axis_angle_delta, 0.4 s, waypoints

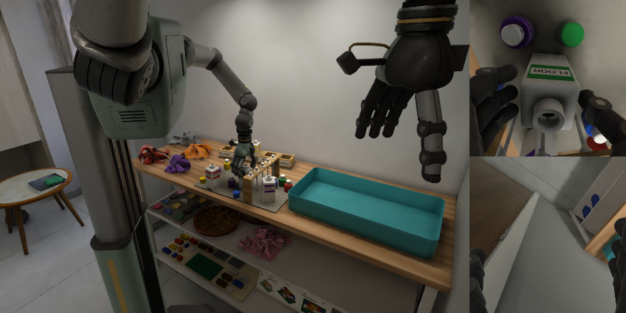R 515 -384 511, 0 0 -100, 0 100 0, 126, tips 0 -75 145, 23 74 147, 0 74 147, -23 74 147. L 311 368 93, 0 1 -100, 76 65 0, 61, tips 0 40 145, 23 -38 147, 0 -39 147, -23 -39 147. Base. Camera 289 -753 670, -2 91 -41, 100 0 -5

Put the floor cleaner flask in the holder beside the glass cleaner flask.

right position: 0.0 0.1 0.0
left position: 0.0 0.0 0.0; rotation: -0.84 -0.54 -0.07 0.8; gripper: 5.0; thumb: 0.0 -0.6 0.0; index: 0.0 0.6 0.0; middle: 0.0 0.6 0.0; ring: 0.0 0.6 0.0
base: 0.0 0.0 -0.1
